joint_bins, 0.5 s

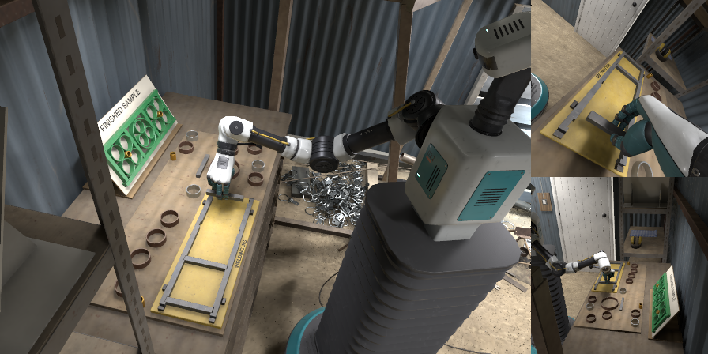R joints 35 23 74 56 -98 -68, 532 -304 79, 0 0 -100, 34 94 0, 10, tips 15 33 124, 24 58 125, 6 59 125, -10 41 58, -21 40 52. Torso joints 442. Base. Camera 602 598 959, -16 -73 -66, -99 14 9

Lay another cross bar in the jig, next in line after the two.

133 86 132 89 130 141 0 127 123 131 128 130 129 128 130 130 127 129 127 128 128 128 128 128 128 128
